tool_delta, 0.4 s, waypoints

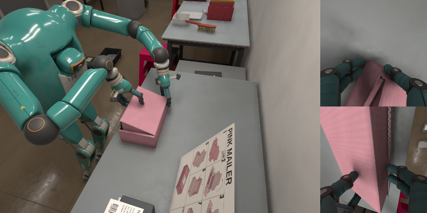R -139 612 646, 36 93 10, -90 32 29, 58, tips 0 -40 145, 12 34 147, -12 36 147. L 14 678 718, 13 95 -29, 20 -31 -93, 42, tips 0 29 145, 12 -30 147, -12 -30 147. Base. Camera 726, -2 70 71, 100 3 0

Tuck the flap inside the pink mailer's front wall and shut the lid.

R502522514473500506505t500497499i500503499m500503499 L510499493500500500501t500501500i500500500m500500500 B501500500
